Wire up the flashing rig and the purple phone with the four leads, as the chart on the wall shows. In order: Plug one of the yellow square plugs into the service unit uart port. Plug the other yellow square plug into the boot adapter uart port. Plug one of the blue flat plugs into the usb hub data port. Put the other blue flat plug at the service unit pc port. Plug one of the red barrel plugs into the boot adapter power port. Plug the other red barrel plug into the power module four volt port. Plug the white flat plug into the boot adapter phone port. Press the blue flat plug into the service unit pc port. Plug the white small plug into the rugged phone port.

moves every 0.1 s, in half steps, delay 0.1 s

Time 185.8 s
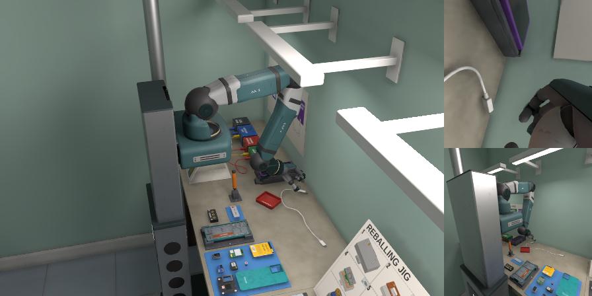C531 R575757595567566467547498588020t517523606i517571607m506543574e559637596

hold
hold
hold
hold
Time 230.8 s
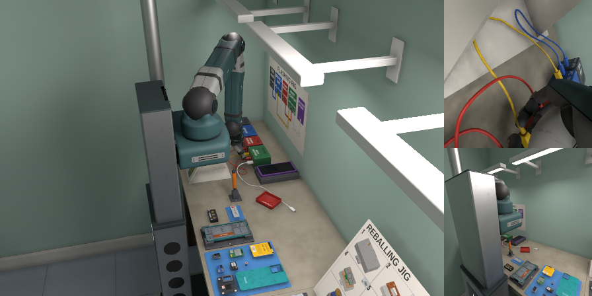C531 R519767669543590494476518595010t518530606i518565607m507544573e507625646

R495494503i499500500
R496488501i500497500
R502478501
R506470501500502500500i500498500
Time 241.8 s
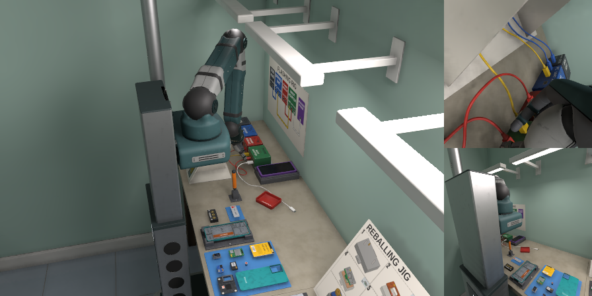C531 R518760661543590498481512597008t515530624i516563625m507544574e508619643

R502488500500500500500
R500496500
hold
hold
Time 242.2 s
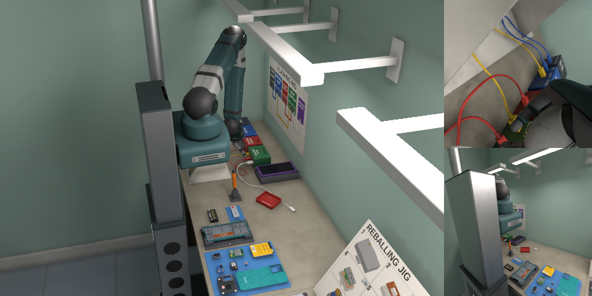C531 R518758661543590498481512597008t515530624i516563625m507544574e508618643

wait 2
R497512497510502498500
R492524494518504498500
R493526496514504499500
R498522499
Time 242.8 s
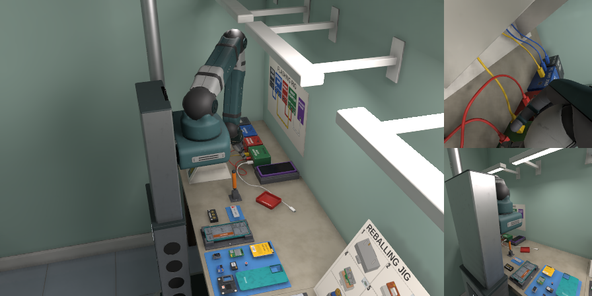C531 R518762661544590504483503599008t515530624i516563625m507544574e509625645

R500512498
hold
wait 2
Rt500505500i500496500
hold
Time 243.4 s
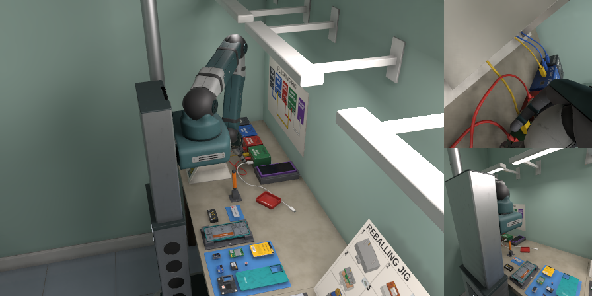C531 R517764661544590505483503599008t515531624i516563625m507544574e509627646

Ri500495500
Rt500504500i501495500
Rt500504500i501495500
Ri501495500
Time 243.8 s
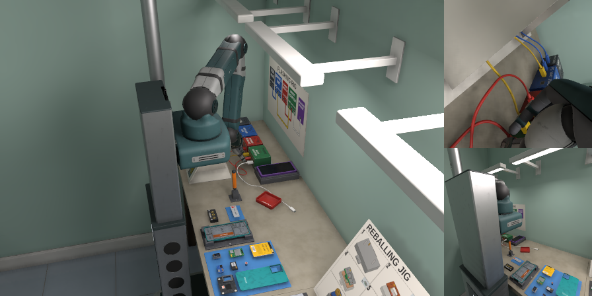C531 R517764661544590505483503599000t515536624i516557626m507544574e509627646

Rt499504500i500495500
Rt500504500i499500500
Rt500501500i500498499
R500502500t501507498i502490497m500500499
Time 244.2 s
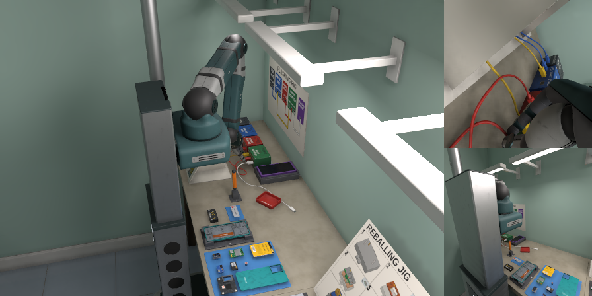C531 R517763661544590505483503599000t515539625i516555626m507544574e509627646

Rm500500498
hold
Rm500500498
R502500501492500502500t500507497
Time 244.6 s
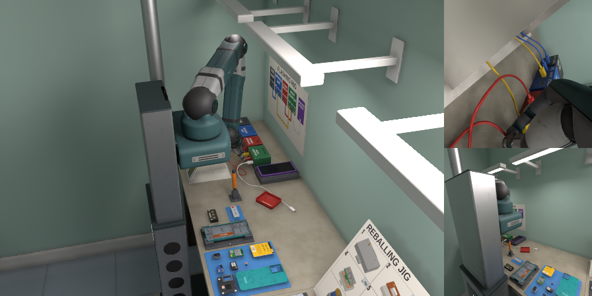C531 R517764661544590505483503599000t515540625i517552626m507544572e509627646

R505502505484498504500
R507500504481498505500
R510500506479498505500
R510502506479496505500
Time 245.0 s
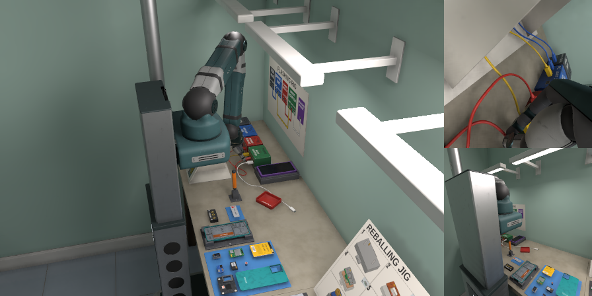C531 R518764661541591493481516597000t516541624i517551626m507544571e508622644

R510502506481496505500
R512502505486500503500
R514502505
R515502505500502500500
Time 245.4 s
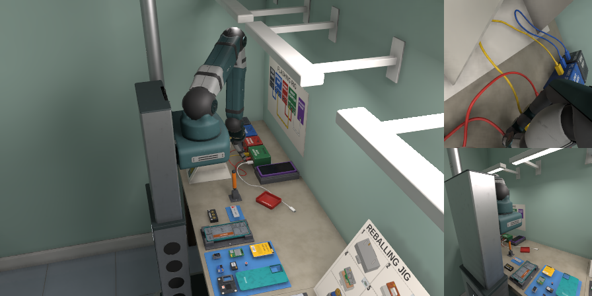C531 R519764662538591485480525595000t517541624i517551625m507544571e508619643

R516504507
R516504507
hold
hold
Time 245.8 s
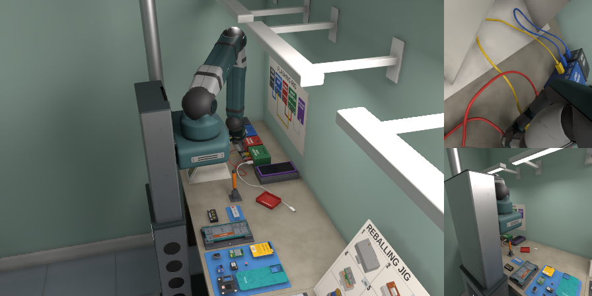C531 R519764662538591484480525595000t518540624i518551626m507544571e508619643

R509502502t498505499i500495498
R502502500t497500500i499501500m500500501
R500502498502498500500t497495500i498507500m500500503
R498502499t497493500i498509500
R500498498500498500500t498492501i498510500
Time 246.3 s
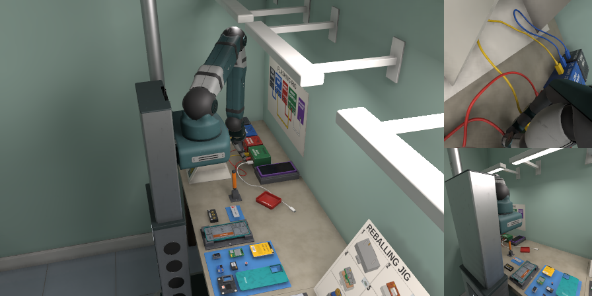C531 R519763661538591485480524595000t517539624i517554625m507544573e508619643

R500494498t499493501i499508500
R500488498508500498500t499497500i499502500
R500484498513502495500t500499500i500499500
R503480497515504494500t500501500i500499500
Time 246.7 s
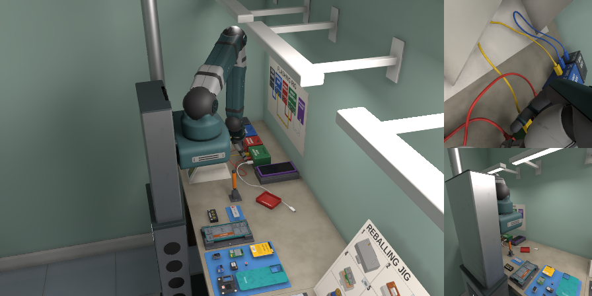C531 R518761661540591489480520596006t515532624i515562625m507544574e508618643

R503480497515504494500
R503488497510502498500
Rt500501500
R502500500502500500500
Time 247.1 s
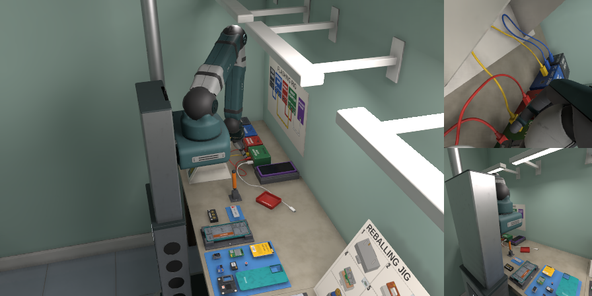C531 R519758661542591495482513597005t515532625i515561625m507544574e508617642

hold
hold
hold
hold
R501506498516498490500t500498500i500502500
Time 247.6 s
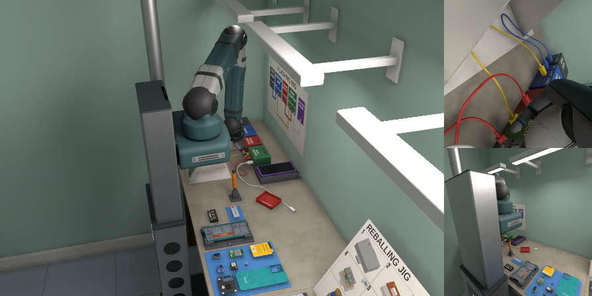C531 R519758661543590498482511598005t515533624i515561625m507544574e508617642

R503510497533494482500
R503514495534494480500
R501518496531496482500
R499520496520496487500
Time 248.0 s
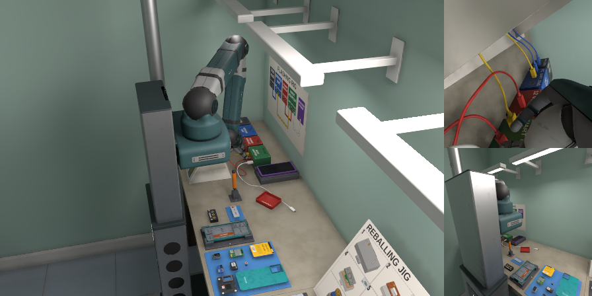C531 R520761661553583517479493598008t515531625i516563625m507544574e510632647

R500520498509498494500
R500514498
R500504500
hold
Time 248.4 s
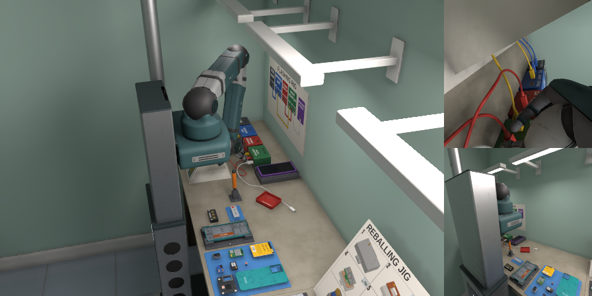C531 R520764661555581521478490597008t515531624i516563625m507544574e511638648

hold
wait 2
Rt500506500i500496500
hold
Rt500506500i500495500
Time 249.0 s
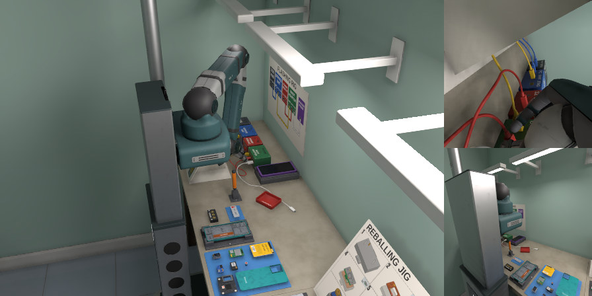C531 R520764661555581521478490597003t515534625i516560625m507544574e511638648

Rt500499500i500495500
Rt500502499i500499499
Rt502517494i503485494m500500498
Rt504533485i506472486m500500497
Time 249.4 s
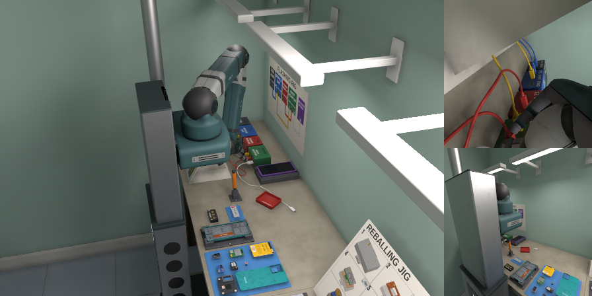C531 R520764661555581521478490597000t515536624i516557625m507544573e511638648

Rt506541477i508464478m500500497
Rm500500497
Rt506538478m500500497
R500500500494500501500m500500497
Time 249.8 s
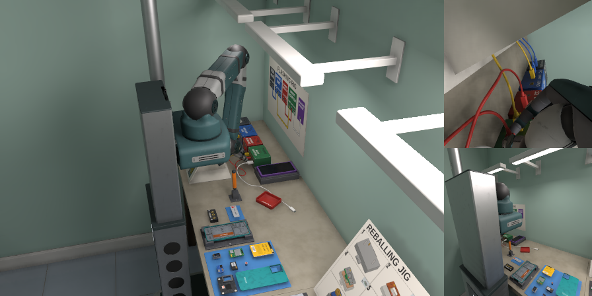C531 R520764661555581521478490597000t515538624i516557625m507544570e511638648

R500498502485500506500m500500497
R503498503478500509500
R503498505474500510500t506537479m500500497
R505498505479500507500
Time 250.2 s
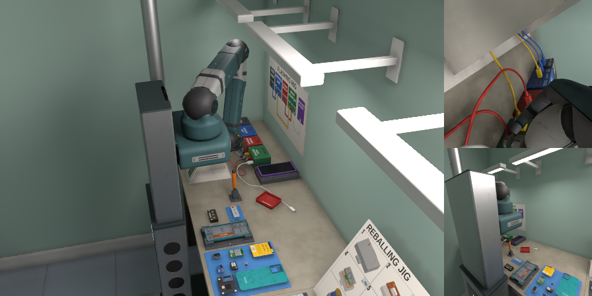C531 R520764661550586507478505597000t515538624i516557625m507544566e510629646

R507498504m500500497
R510498506496502501500
R512500505
R512500505m500501498
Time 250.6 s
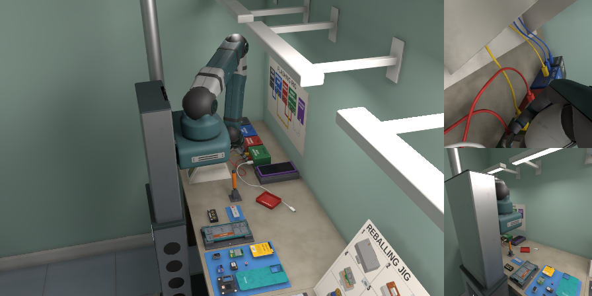C531 R521763662549587504478508597000t516538624i516557625m507544564e510626645

R510500506502502500500
hold
hold
R512500507
R516500507502502500500
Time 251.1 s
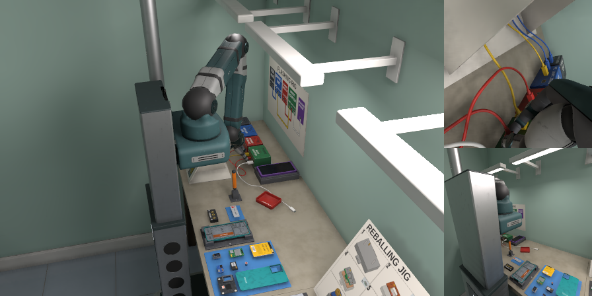C531 R521763662549587504479508597000t517538624i516557625m507545562e510626645

hold
hold
R507502504
R500504502502498500500
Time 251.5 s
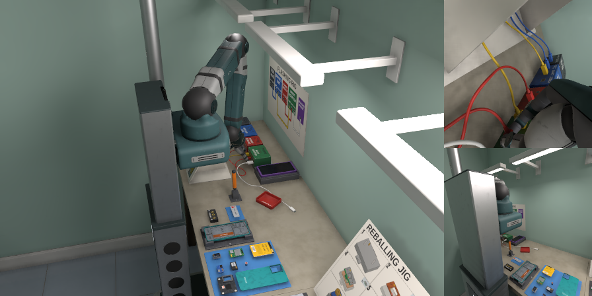C531 R521763662549587504479507598000t518538624i516557625m507545562e510626645

R496504501
R494502499500498500500
R496502499
hold
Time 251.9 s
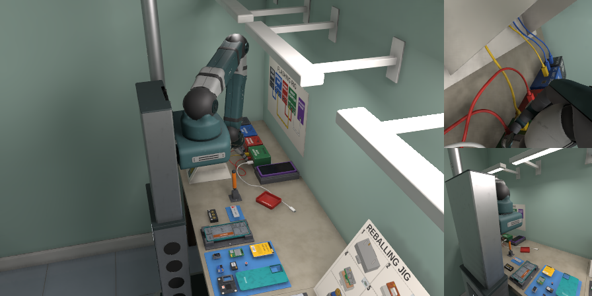C531 R521763662549587504478507597000t516538624i516557625m507545562e510626645

R496502499
hold
R498500499
R504498501
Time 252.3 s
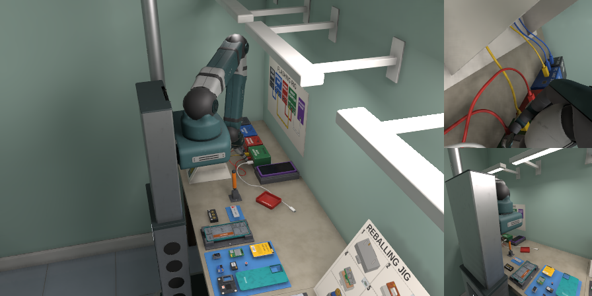C531 R520764662549587505478507597000t516538624i516557625m507545562e510627645

R509498504500502500500
R509500504
hold
R502502501
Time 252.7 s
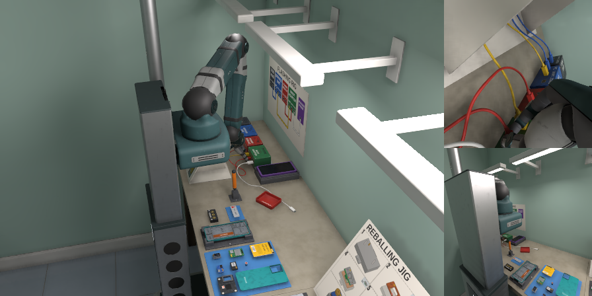C531 R521763662549587504479508597000t518538624i516557625m507545562e510626645

R498502500502498500500
hold
hold
Rt503529485i506472485
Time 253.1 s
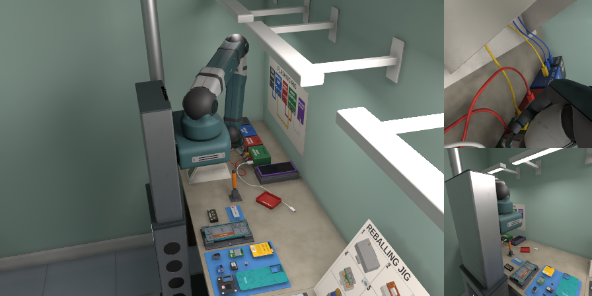C531 R521763662549587505478507597000t517538624i516558625m507545562e510626645

R500500500t501511496i502490496
Rt500499500i500501500
R500498500t500497500i500503500
R500494500t500496500i499503500
R500490500
R500486498499502502500
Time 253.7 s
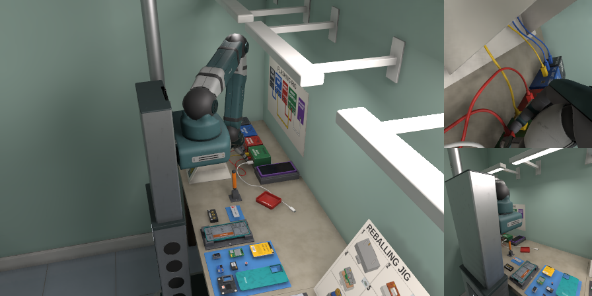C531 R521762662549587505478507597005t517534624i515561625m507545562e510625645

R500482498499506506500t499498500m500500502
R499480496498508509500m500498507
R499482496497508507500m500499505
R499490496m499499507
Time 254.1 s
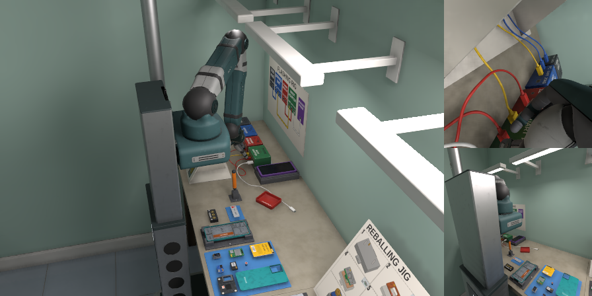C531 R520759661545589502482507598006t516533624i515562625m507544566e509620643

Rt499499501m499500505
R500500500500500500500m499500505
Rm500500502
Rm500500502
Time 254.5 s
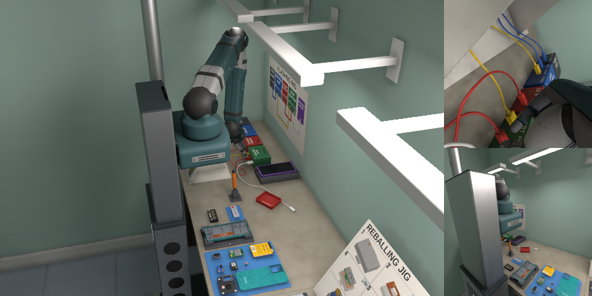C531 R520758661545590501483507598007t515531625i515562625m506543573e509619643

hold
R506496490502502500500t500488500i500512500
R517488469507508496500t500487500i500513500
R525484451511512493500
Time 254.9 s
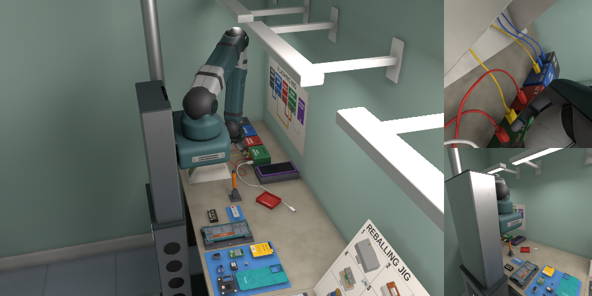C531 R522756656546589502487504599022t515521625i515572625m506543574e511619642

R529482442511514493500
R530482444510514491500
R527482450508512492500
R520488464507510494500
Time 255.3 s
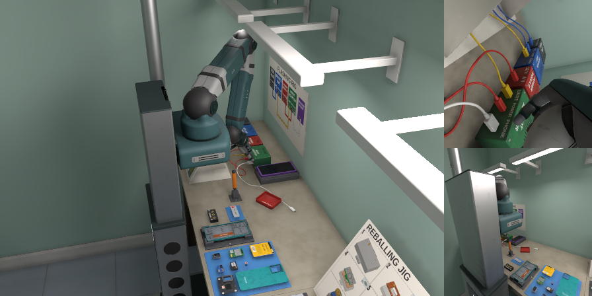C531 R528752645551586504497497600026t515519625i515575625m506543574e519621639

R510496483
R505500495
hold
hold
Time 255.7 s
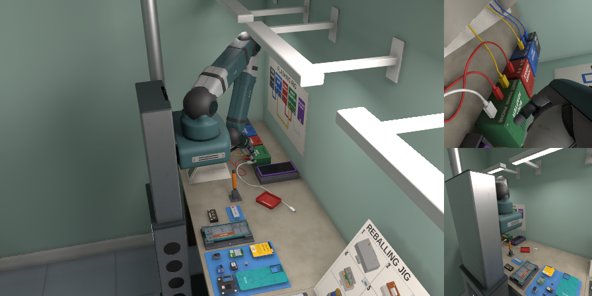C531 R529752644552586504498496600026t515519625i515575625m506543574e521622638

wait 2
Rt500497500i500505501
Rt499487501i499515501
Rt500477500i500523500
Rt500474498i500523498
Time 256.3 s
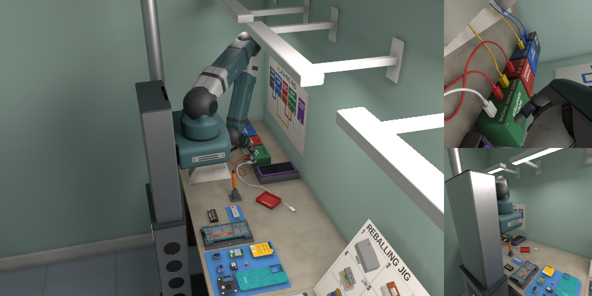C531 R529752644552586504498496600038t515511625i515585626m506543574e521622638

Rt501481497i501516497
Rt500490498
hold
hold
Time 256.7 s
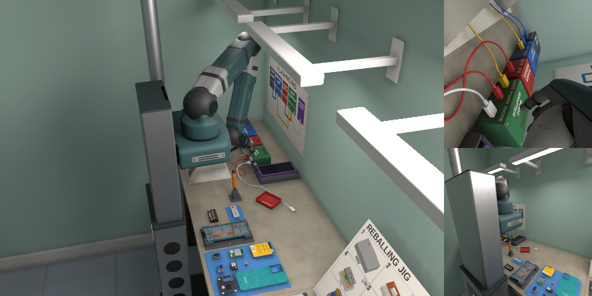C531 R529752644552586504498496600072t515488623i516605624m506543574e521622638

hold
hold
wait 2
R519498477498508500500t500515501i499484500
R540494452496518501500t500516501i499481497
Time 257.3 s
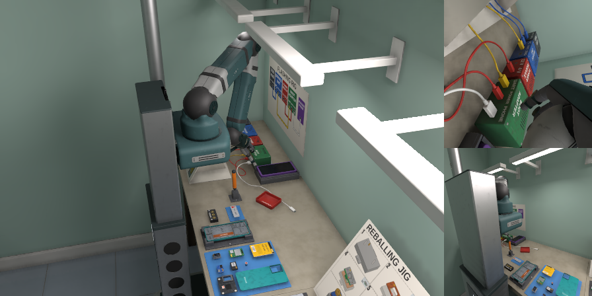C531 R530752642552586502500497600066t515491624i515601624m506543574e523622637

R551492437496522501500t500513499i500483493
R554494432496524499500t500509493i501486484
R553496428495524497500t500511486i501489487
R550498425495524495500t500510484i501490491
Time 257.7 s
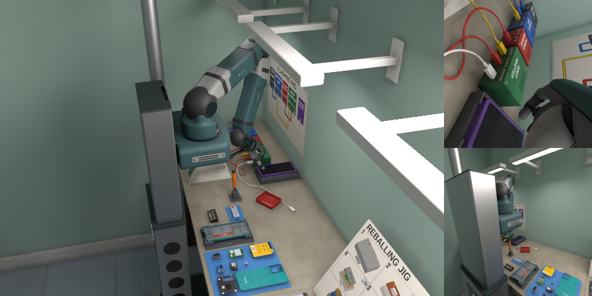C531 R541750628551585491518500598036t515510618i516577610m506543574e535621626

R547502421493522496500t501511488i500498497
R545504420493522496500t500506496i500499500
R542504418493522496500t500505500i501494499m500500499
R542506418492522494500t500502499i500497500m500500501
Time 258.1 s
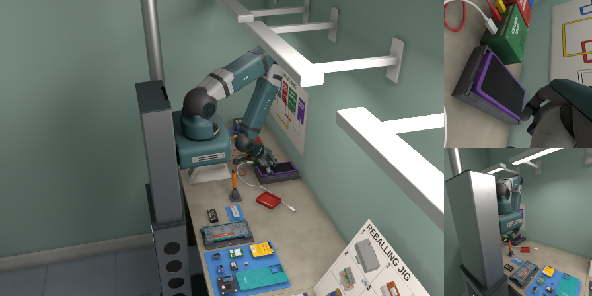C531 R550751610551583478534504594024t516519608i517573608m506543574e547623613

R542510418492522494500t501505497i501495498m500500499
R540516419492522494500t502514494i502488495m500500497
R537524421493522489500t500500499i500498500m500501500
R535532424495520487500t500497501i499505502m500500502
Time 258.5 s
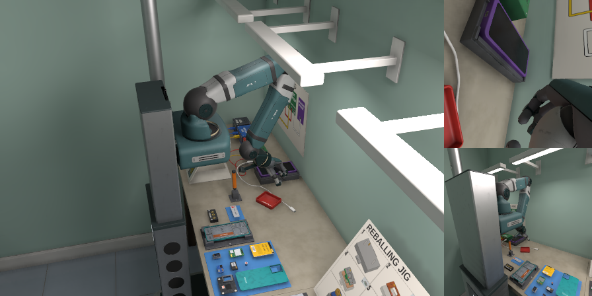C531 R560755591551578464551506586013t517527604i518565605m506544573e556629597

R531538429496520484500m500500502
R526540434496518484500m500500501
R520536446497514486500
R515526459497510488500t500500501
